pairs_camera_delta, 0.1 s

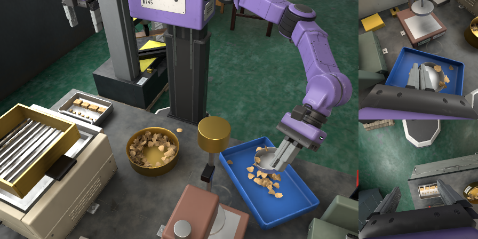R -314 -319 938, 3 71 70, 91 28 -32, 94. L 244 111 685, -48 85 21, -51 -46 73, 6. Camera 668, -3 -71 -70

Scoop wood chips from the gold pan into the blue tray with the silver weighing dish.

R: position x=-1 y=+0 z=+0 | L: position x=+12 y=-4 z=-10 rotation rx=-6.3 ry=+14.8 rz=-11.9 grip=-1
